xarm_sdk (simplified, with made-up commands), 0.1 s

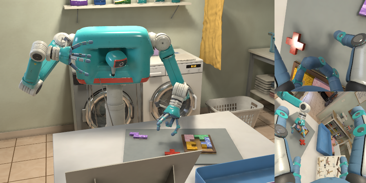R 428 -92 443, -7 98 -19, 99 8 8, 126, tips 0 -73 123, 72 0 123, 0 72 123, -72 0 123. L 436 259 76, 43 -38 -82, -62 -78 4, 66, tips 0 40 123, 97 0 107, 0 -40 123, 17 0 79. Camera 1769 74 765, -94 3 -34, 4 100 -1
right.set_servo_cartesian([427.6, -92.3, 442.7, 155.7, -78.1, 118.6])
right.set_gripper_position(850)
right.move_thumb(0.0, -72.5, 123.2)
right.move_index(72.4, 0.0, 123.3)
right.move_middle(0.0, 72.4, 123.3)
right.move_ring(-72.4, 0.0, 123.3)
left.set_servo_cartesian([435.7, 258.5, 76.1, 177.4, -35.2, -37.1])
left.set_gripper_position(445)
left.move_thumb(0.0, 39.9, 123.2)
left.move_index(96.9, 0.0, 107.3)
left.move_middle(0.0, -39.5, 123.3)
left.move_ring(17.4, 0.0, 79.2)

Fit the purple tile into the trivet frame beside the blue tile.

right.set_servo_cartesian([427.6, -92.1, 442.6, 155.6, -78.0, 118.7])
left.set_servo_cartesian([417.8, 224.8, 77.1, 177.3, -35.2, -51.4])
left.set_gripper_position(446)
left.move_thumb(0.0, 39.8, 123.2)
left.move_index(97.2, 0.0, 107.0)
left.move_middle(0.0, -39.8, 122.8)
left.move_ring(17.4, 0.0, 79.9)
